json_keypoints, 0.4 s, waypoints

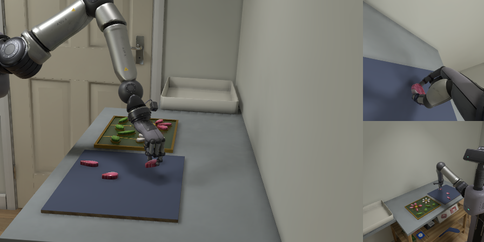R 93 -604 56, 0 -1 -100, -40 -92 1, 12, tips 13 22 104, 13 55 105, 6 37 53, -8 35 48. Base. Camera -894 -1115 520, 87 38 -30, 42 -91 5
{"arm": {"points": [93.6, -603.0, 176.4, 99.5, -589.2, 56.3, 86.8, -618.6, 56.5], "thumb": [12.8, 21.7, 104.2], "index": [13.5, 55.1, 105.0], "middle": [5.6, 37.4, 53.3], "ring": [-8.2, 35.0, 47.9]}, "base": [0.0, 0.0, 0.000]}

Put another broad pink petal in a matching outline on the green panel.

{"arm": {"points": [190.5, -533.9, 176.8, 189.6, -523.7, 56.9, 192.6, -543.5, 56.8], "thumb": [13.7, 32.0, 101.2], "index": [14.6, 45.2, 102.4], "middle": [5.6, 38.0, 52.6], "ring": [-8.2, 35.7, 47.1]}}
